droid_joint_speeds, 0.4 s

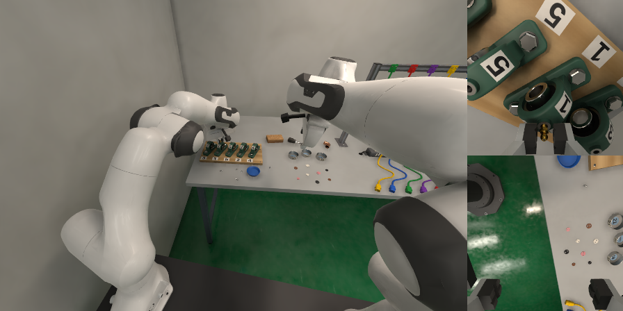R joints -51 -28 65 120 33 68 95, 539 -138 337, 9 12 -99, 99 -7 8, 80. L joints 16 45 -12 77 10 59 45, 792 268 100, 0 1 -100, -67 74 0, 14. Camera -80 16 725, 76 15 -64, 19 -98 0

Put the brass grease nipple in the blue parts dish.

[0.00, 0.00, 0.00, 0.00, 0.00, 0.00, 0.00, 0.00, -0.27, -0.02, 0.37, -0.01, -0.30, 0.00, -1.90, 0.82]
